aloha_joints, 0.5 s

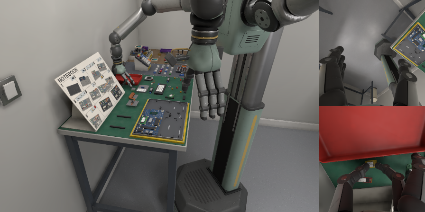R joints 78 61 -117 72 -53 4 -42, 484 -527 20, -2 -2 -100, -84 55 0, 12, tips 0 -15 145, 23 93 137, 0 15 147, -23 91 139. L joints 150 65 -138 128 -84 22 -126, 396 361 359, 0 0 -100, 1 -100 0, 126, tips 0 76 145, 23 -74 147, 0 -74 147, -23 -74 147. Torso joints 890. Base. Camera 647 771 620, -28 -81 -52, -94 33 0
[2.619, 1.143, -2.415, 2.235, -1.462, 0.381, -2.195, 1.00, 0.000, 0.076, 0.145, 0.023, -0.074, 0.147, 0.000, -0.074, 0.147, -0.023, -0.074, 0.147, 1.363, 1.056, -2.046, 1.250, -0.932, 0.078, -0.739, 0.09, 0.000, -0.015, 0.145, 0.023, 0.093, 0.137, 0.000, 0.015, 0.147, -0.023, 0.091, 0.139, 0.890, 0.000, 0.000, 0.000]

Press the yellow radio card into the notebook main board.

[2.620, 1.144, -2.415, 2.235, -1.462, 0.381, -2.195, 1.00, 0.000, 0.076, 0.145, 0.023, -0.074, 0.147, 0.000, -0.074, 0.147, -0.023, -0.074, 0.147, 1.362, 1.056, -2.046, 1.250, -0.929, 0.077, -0.738, 0.22, 0.000, -0.024, 0.145, 0.023, 0.103, 0.129, 0.000, 0.021, 0.146, -0.023, 0.102, 0.129, 0.890, 0.000, 0.000, 0.000]
